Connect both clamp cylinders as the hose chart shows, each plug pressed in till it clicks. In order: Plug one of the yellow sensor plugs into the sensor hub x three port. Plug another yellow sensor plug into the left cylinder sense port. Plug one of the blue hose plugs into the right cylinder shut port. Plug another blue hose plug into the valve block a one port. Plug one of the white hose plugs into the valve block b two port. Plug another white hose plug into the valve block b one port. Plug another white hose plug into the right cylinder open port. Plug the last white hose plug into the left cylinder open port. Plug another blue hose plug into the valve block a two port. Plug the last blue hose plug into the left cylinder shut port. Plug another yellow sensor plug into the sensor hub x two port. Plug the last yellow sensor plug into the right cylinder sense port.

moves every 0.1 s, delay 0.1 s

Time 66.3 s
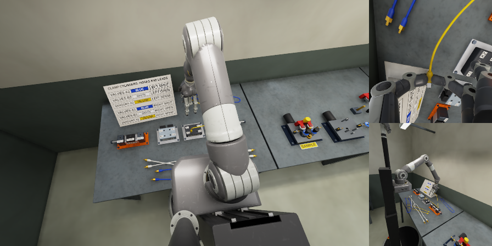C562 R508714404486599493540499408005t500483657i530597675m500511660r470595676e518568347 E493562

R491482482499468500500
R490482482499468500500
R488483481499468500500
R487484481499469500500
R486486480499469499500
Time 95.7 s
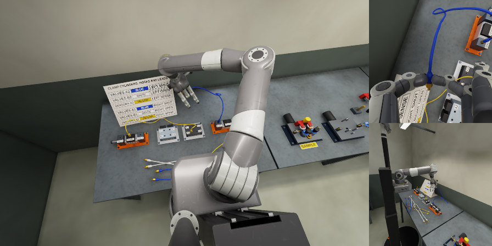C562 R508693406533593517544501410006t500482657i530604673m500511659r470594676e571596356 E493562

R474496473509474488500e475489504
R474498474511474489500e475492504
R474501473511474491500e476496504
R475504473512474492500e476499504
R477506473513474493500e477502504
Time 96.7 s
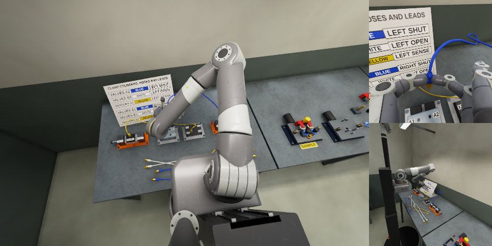C562 R481695379508558581600500490006t500482657i530604673m500511659r470594676e546596361 E493562

R487519476514474502500
R489522477514474503500
R490527478514473505500
R491531479513475506500
R494535483508482505500
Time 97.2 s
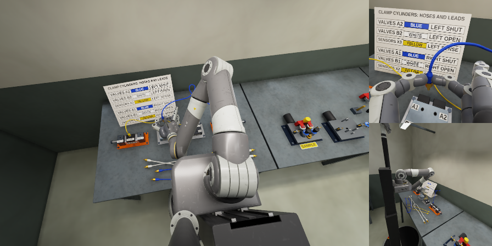C562 R472707365458532585590500544006t500482657i530604673m500511659r470594676e538611364 E493562

R497536488504490503500e486535498
R499530495e489528497
R499521499
R500510501
R501503500
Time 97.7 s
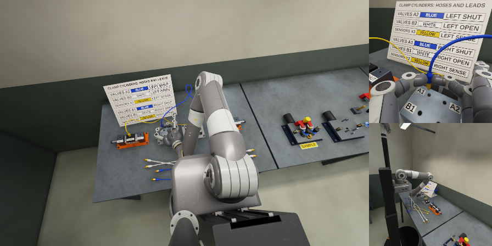C562 R470722360446525580583500556006t500482657i530604673m500511659r470594676e532628363 E493562

hold
Rt500513492m500482490
hold
hold
hold
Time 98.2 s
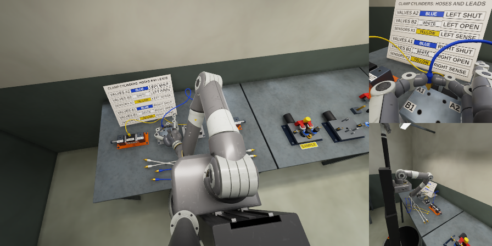C562 R470722360446525580583500556006t500482657i530604673m500511659r470594676e532629363 E493562

hold
hold
hold
hold
hold
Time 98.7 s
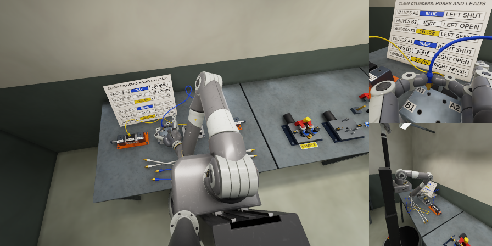C562 R470722361446525580583500556006t500482657i530604673m500511659r470594676e532629363 E493562

hold
hold
hold
hold
R500500499
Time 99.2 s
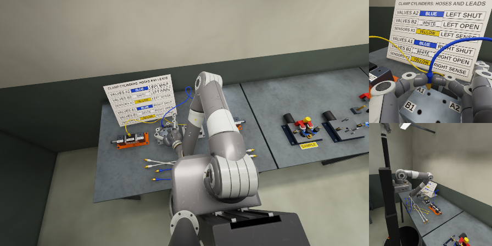C562 R470722361446525580583500556006t500482657i530604673m500512659r470594676e532629363 E493562

R502502497501500499500
R503503496501500498500
R502503497501500498500
R501504498
R500505499
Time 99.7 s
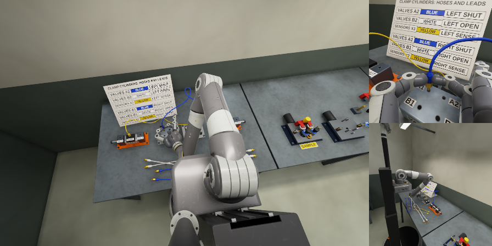C562 R471723359447525581583498556006t500482657i530604673m500512659r470594676e532630363 E493562

R500505500
R501505500
R502503499
R502502497t500511494i500504498m500484491
R503502496t500512493m500482490
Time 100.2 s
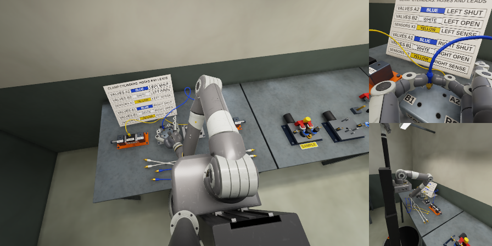C562 R471725359447525581583498556005t500483657i530604673m500512660r470594676e533633362 E493562

R503503497
R502505498i500501499m500482489
R502507498i500499501
R502507498i500497501
R502508498
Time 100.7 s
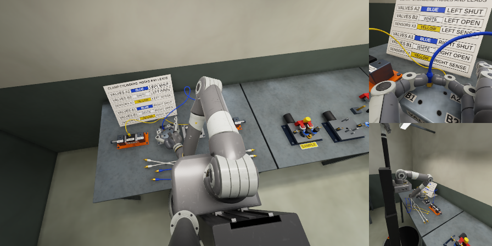C562 R471726358446524581583498556005t500483657i530607671m500512660r470594676e533635362 E493562

R502510499
R503511499499500499500t500511494i500495502m500481487
R503513499i500493503
R503515499e495508498
R503514499i500495503
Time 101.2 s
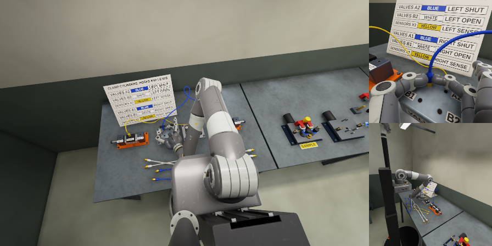C562 R470728359446523581583498556006t500483657i530599674m500512660r470594676e533636362 E493562

R503515499
R499500501500500500500
hold
hold
hold
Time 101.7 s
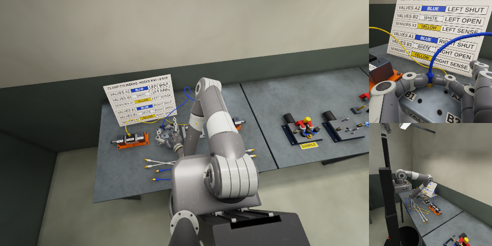C562 R471728358445523580582498557005t500483657i530595677m500512660r470594676e533636361 E493562

R499501500
hold
Rt500506497m500488494
R499502500t500501500m500498500
Rt500499500m500501500
Rt500497500m500502500
R499501501t500496500m500503500
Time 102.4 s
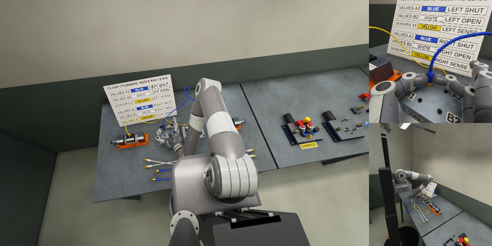C562 R471728358445523581582498557009t500482657i530595677m500514660r470594676e533637362 E493562

Rt500492500i500507496m500508499r500507497
R502496496t500491501i500517491m500511500r500515492
R507491489t500495501i500521487m500508500r500521488
R507480483i500519487m500503500r500519488e513498501
R499464480500500500500i500511491r500515489e512489503
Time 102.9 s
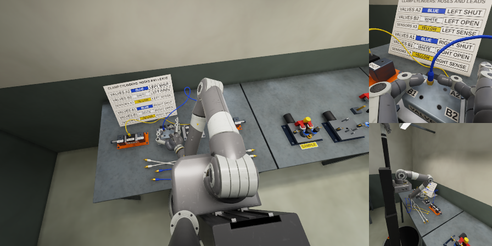C562 R473725355446523581583498556027t500474657i530613667m500525660r470611667e535637362 E493562

R490457482499497499500i500510492r500509493e506476504
R482463489498491498500i500505496r500506495
R479471494497487497500i500505496
R481479495496485496500
R484483495495483496500i500502498
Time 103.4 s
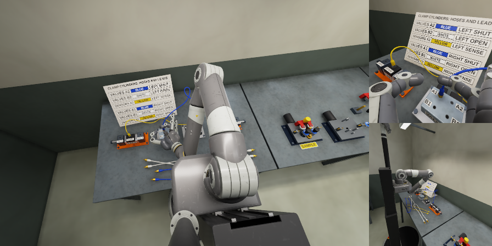C562 R465706348436529571573498568027t500474658i530623659m500524660r470624657e531618363 E493562

R486485496495482495500
R487487496495480493500e459430470
R487488495495478492500e463433464
R488488494496476492500e468439461
R489488493496474490500
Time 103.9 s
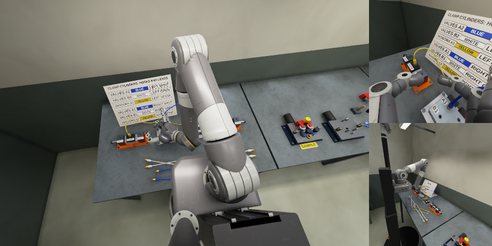C562 R457700345418542539543498590027t500474658i530624657m500524660r470624657e509580351 E493562

R491490493497473489500
R492492493499472489500
R494493492500471488500e485472468
R496494491501471488500e483477469
R497496489502470488500r500501499e484484473
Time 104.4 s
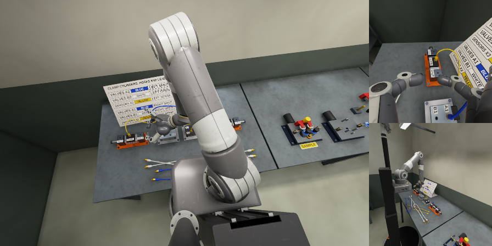C562 R453695339419559495492498600027t500474658i530625657m500524660r470624657e499558332 E493562

R497497489503470489500e484490476
R497497490505469489500e482493477
R496498489506468490500r500505496e480495477
R495498489508467492500r500508493e478498477
R493499488510466494500r500512490
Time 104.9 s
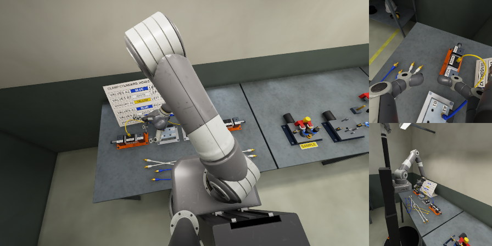C562 R454695332446575462444502583027t500474658i530625657m500524660r470615665e490553320 E493562

R491499487511464496500r500516487
R489499486512462498500r500521481
R487500484513461500500r500527477
R484500481513459502500r500534471
R482501480512457504500r500541465
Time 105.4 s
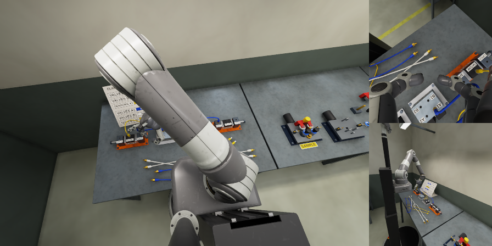C562 R457698327481587455412506548027t500474658i530625657m500524660r470595677e478553307 E493562

R480502477512455506500r500550459
R479504475511454508500r500556453
R477505473510453509500r500562446
R475506471508452511500r500570439
R473507468506453512500r500578431
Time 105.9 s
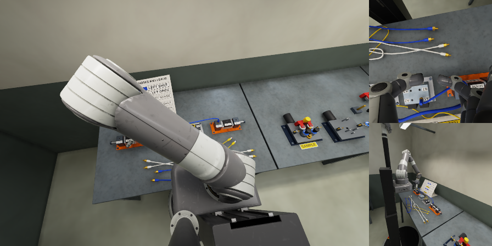C562 R458703323508596472400508497027t500474658i530625657m500524660r470573684e468555290 E493562

R473509466505454513500
R475511465504454513500
R477513465502455513500r500602435
R479515467501456513500r500611435
R483517473501459513500r500585442
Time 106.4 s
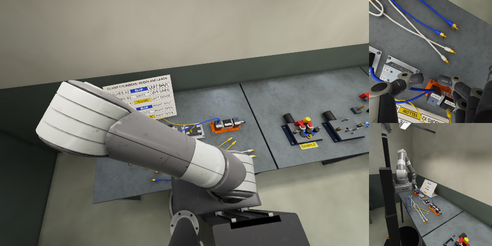C562 R452709316508600495421503438027t500474658i530625657m500524660r470612668e466554278 E493562

R497518491503466511500t500499499r500501499
R501518498502473510500r500492509
R499518496502477509500t500499500r500490511
R497517494501480508500r500491509
R498516495501483507500
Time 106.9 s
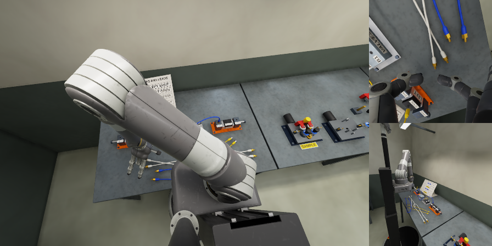C562 R450719312493600502464500407028t500473658i530625657m500524660r470628653e472553294 E493562

R498520496500488506500
R497528495499492504500
R497529495499495502500
R499523497
R501513499500500501500
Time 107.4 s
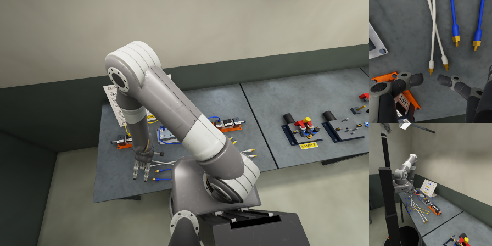C562 R448731311486599501481499402027t500474657i530625657m500524660r470625657e476565318 E493562

R501505499
hold
hold
R501501500
R501510500
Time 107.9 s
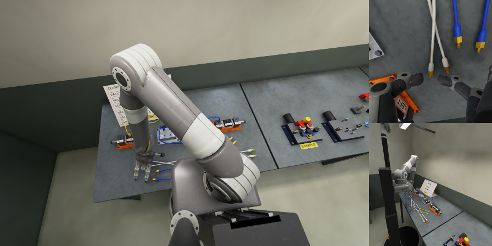C562 R448734310485599501482499402027t500474657i530625657m500524660r470625657e476569322 E493562

R501518500
R500518500
R500513500
R501508500
R501505501
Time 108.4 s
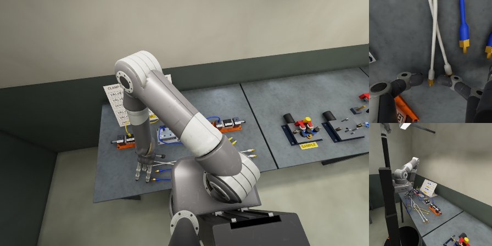C562 R448741310485599501481498402027t500474657i530625657m500524660r470625657e475577326 E493562

R502504505
R503504510
R504504512m500501501
R503504512
R503505510501501500500m500499501
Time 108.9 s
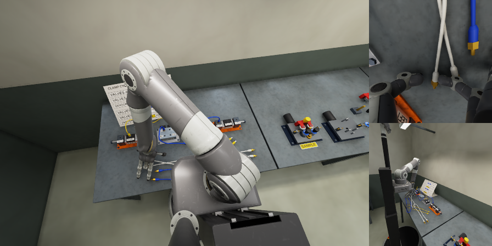C562 R449743314485599500482497402028t500474657i530625657m500525659r470625657e476579330 E493562

R502505506m500499502
hold
Rt500500501
hold
Rm500500501
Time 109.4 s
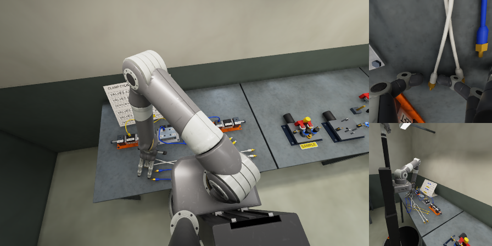C562 R449744316485599501481498402027t500474657i530625657m500524660r470625657e478580332 E493562

hold
hold
Rt500505500m500494500
hold
hold
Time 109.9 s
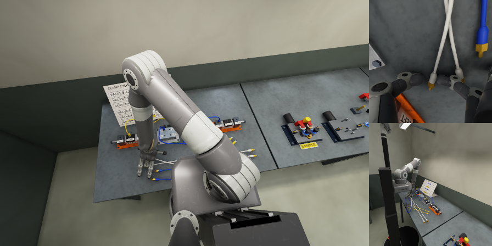C562 R449744316485599501481498402025t500475658i530625657m500523660r470625657e477580331 E493562

Rt500503500m500495500
Rt500503500m500495500
Rt500503500m500495500
Rt500503500m500495500
Rt500499500m500499499
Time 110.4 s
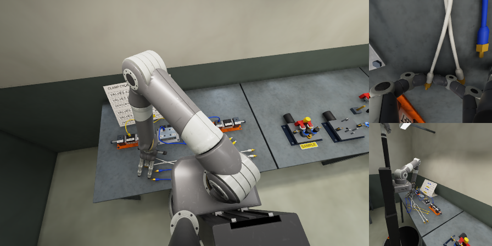C562 R450744316485599501481498402011t500480658i530625657m500514660r470625657e477580331 E493562

R500501500t500504497i500496503m500492495r500496504
Rt500509495i500493506m500485491r500493506
Rt500511494i500493506m500481489r500493506
Ri500492506m500483490r500492506
Rt500513494i500492506m500482490r500492506
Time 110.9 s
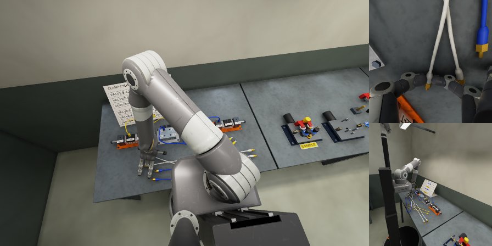C562 R450745316485599501481498402007t500481657i530622659m500511658r470619662e477580331 E493562

Ri500492506r500492506
Ri500492506r500492505
Rr500492505e502502503
Rr500492505e506504508
Rt500512493i500492506r500492505e509505511
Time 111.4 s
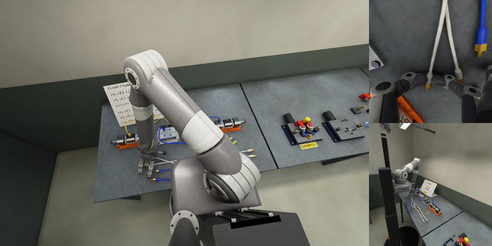C562 R449744316485599500481497402006t500482657i530619662m500511659r470608670e478580332 E493562

Re511507513
Re513508515
Re514509516
Ri500492506r500495503e516511517
Re517513518
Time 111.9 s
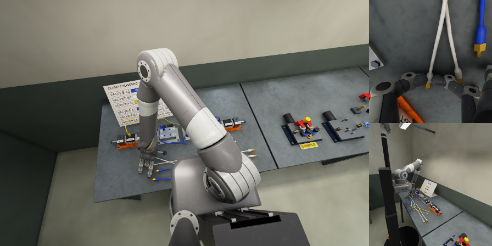C562 R449744316484599499481496402006t500482657i530617663m500511659r470605672e485583340 E493562

Re518514518
Re520517519
R500499502e519514516
R501490502e513499507
R501477500502499500500i500492505m500482490e507479496
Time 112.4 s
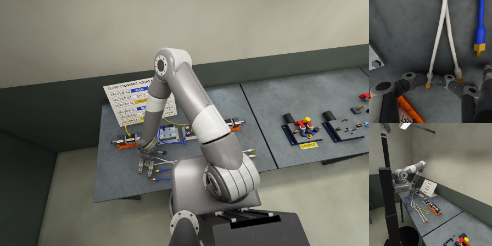C562 R450743316485599499481496402006t500482657i530615665m500511659r470603673e496589349 E493562

R503460496502495500500i500492505e506458486
R507452493501490500500i500492505
R510459492500480499500i500492505
R510469491500473499500i500492504
R508479492500474500500
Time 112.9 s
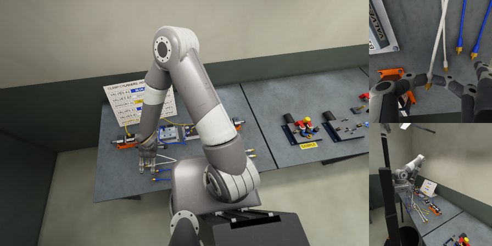C562 R453723313485599498504498400006t500482657i530602673m500511659r470601674e500568341 E493562

R508485494500477499500e497477478
R508487496500478499500i500496501
R508489496499478500500e510491498
R508491496499479500500e519498510
R509491498500479499500e522502514
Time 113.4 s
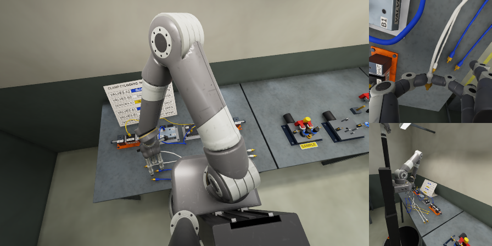C562 R457715310487599492546498411006t500482657i530594676m500511659r470601674e501556331 E493562

R510491499500476499500
R511491499500473500500
R512492501500472499500
R514492504502471498500
R514494506505472497500
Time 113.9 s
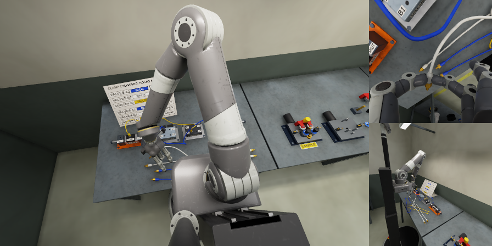C562 R463710310494599488582498443006t500482657i530594676m500511659r470601674e513556338 E493562

R514496507508474495500
R512497509511479495500
R511498510513483495500
R511500510514487495500
R510500511515490496500
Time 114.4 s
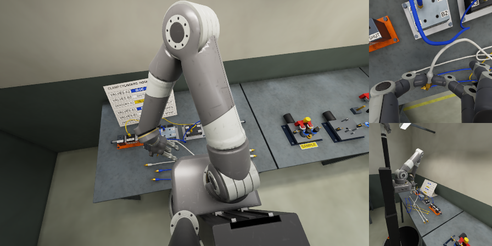C562 R471708315505600506598496481006t500482657i530594676m500511659r470601674e509551331 E493562

R509500512516493497500
R507499512516495498500
R506500510514497498500
R504500510513499498500
R504500509511500498500
